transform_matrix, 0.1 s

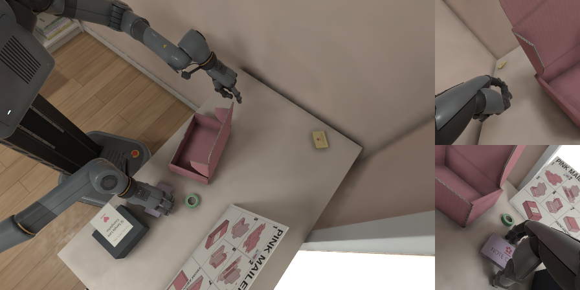R 496 -154 17, 1 1 -100, 99 -12 0, 78, tips 17 -1 124, 28 94 125, 6 94 125, -17 94 121. L 628 261 101, 5 0 -100, -99 9 -5, 0, tips 35 -77 94, 30 -110 120, 6 -40 65, -13 -37 60. Base. Camera 724 -257 878, -8 37 -92, 97 25 1
right matrix: 0.121 0.993 0.005 0.496 0.993 -0.121 0.007 -0.154 0.008 0.005 -1.000 0.017; gripper: 0.078; thumb: 0.017 -0.001 0.124; index: 0.028 0.094 0.125; middle: 0.006 0.094 0.125; ring: -0.017 0.094 0.121
left matrix: -0.086 -0.995 0.053 0.628 -0.996 0.086 0.002 0.261 -0.007 -0.053 -0.999 0.101; gripper: 0.000; thumb: 0.035 -0.077 0.094; index: 0.030 -0.110 0.120; middle: 0.006 -0.040 0.065; ring: -0.013 -0.037 0.060
base: 0.000 0.000 0.000

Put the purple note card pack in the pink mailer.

right matrix: 0.121 0.993 0.004 0.496 0.993 -0.121 0.008 -0.154 0.008 0.003 -1.000 0.016; gripper: 0.071; thumb: 0.017 0.003 0.124; index: 0.028 0.091 0.125; middle: 0.006 0.090 0.125; ring: -0.017 0.090 0.121
left thumb: 0.036 -0.077 0.094; index: 0.030 -0.111 0.121
